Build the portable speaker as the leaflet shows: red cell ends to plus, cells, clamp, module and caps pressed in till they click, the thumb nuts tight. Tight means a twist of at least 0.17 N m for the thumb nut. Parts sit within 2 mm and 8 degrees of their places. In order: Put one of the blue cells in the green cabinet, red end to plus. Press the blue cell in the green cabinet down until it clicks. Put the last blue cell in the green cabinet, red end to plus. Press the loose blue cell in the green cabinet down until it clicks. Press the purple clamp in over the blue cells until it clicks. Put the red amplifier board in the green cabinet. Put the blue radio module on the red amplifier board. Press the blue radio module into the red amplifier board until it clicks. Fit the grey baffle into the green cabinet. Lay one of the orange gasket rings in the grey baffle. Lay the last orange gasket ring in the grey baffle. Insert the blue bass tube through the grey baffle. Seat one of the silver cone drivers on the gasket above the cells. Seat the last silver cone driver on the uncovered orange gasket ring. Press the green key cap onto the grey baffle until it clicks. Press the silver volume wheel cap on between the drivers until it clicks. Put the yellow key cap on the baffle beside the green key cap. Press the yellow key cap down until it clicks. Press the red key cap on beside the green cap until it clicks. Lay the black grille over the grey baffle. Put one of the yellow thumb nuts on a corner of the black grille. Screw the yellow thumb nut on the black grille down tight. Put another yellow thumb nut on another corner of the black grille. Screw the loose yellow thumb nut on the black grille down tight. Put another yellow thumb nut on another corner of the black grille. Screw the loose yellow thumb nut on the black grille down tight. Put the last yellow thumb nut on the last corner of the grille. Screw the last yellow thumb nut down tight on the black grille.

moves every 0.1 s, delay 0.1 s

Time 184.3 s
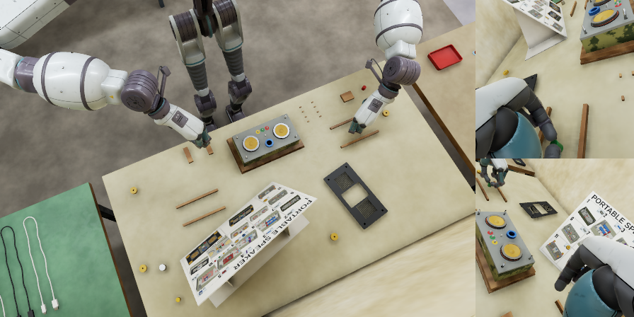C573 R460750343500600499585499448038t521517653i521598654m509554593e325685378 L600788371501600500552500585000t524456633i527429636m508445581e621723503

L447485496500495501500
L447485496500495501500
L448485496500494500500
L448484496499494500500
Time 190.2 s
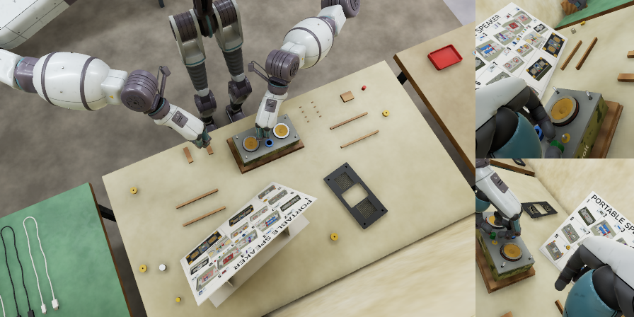C573 R460750343500600499585499448047t521513654i521605656m509554593e325685378 L519780363500600493523507597005t524459633i526424636m508445589e592758481

Rt500476498i500524497 Lm500500502
Rt500481497 Lm500500502
hold
hold
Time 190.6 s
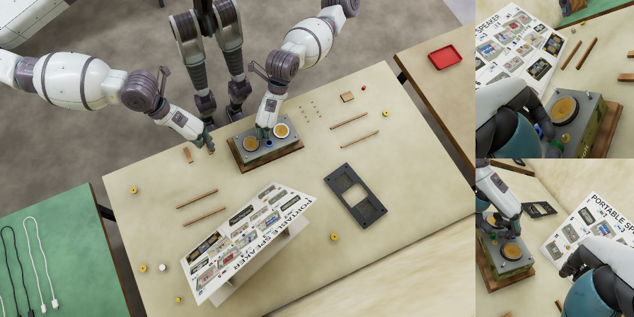C573 R460750343500600499585499448086t521486652i521629653m509554593e325685378 L519780363500600493523507597005t524459633i526424636m508445592e592758481

Ri501501500 Lm500501501
hold
Lm500500501
R498501496t500503501i500497501 L502499501
R495505487500502500500t500506502i499494502 L506496503
R492509476500505499500t500509501i499492501 L513493507
R489513465500508499500t500511501i500490501 L522488511501500500500
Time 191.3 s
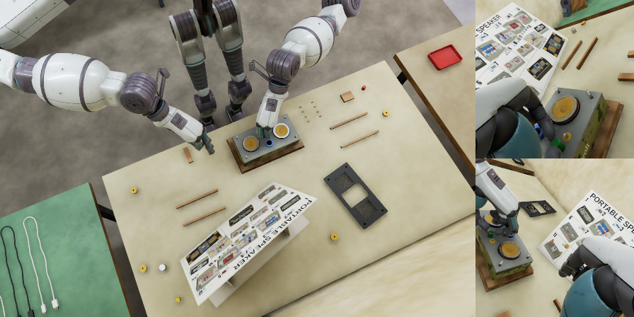C573 R459752339500600499584499446079t521490653i521625654m509554593e325685378 L520779364500600493523507597004t524459633i526424636m509446593e594756483

R487516458500510500500t500511500i500491500 L529484515e527478517
R486517454500511500500t500510500i500493499 L535480518502499500500e531472521
R485517453500512500500t500510500i500493499 L539479520e532468524
R485516452499513501500t500510499i500492499 L540477520502499500500
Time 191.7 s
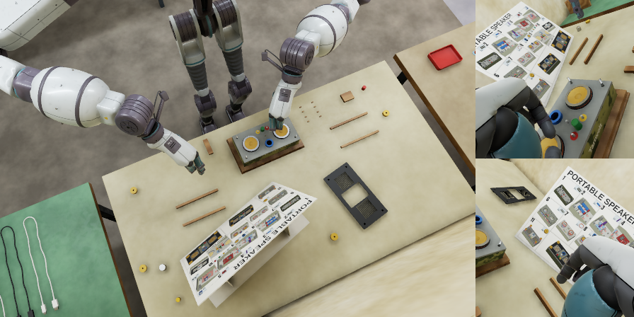C573 R453758321501600500575499434059t521504654i521612655m509554593e326688377 L534771372500600494522506597004t524459633i526424636m509446593e606745492

R485518453499513501500t500510494i500491495e509511491 L540479521503499500500
R485516452499513500500t501510488i501490490 L540477520502499500500
R485516452499514500500t502510484i502491486 L541478520502499500500
R485517453499514501500t502506488i503491486 L540478521502499500500
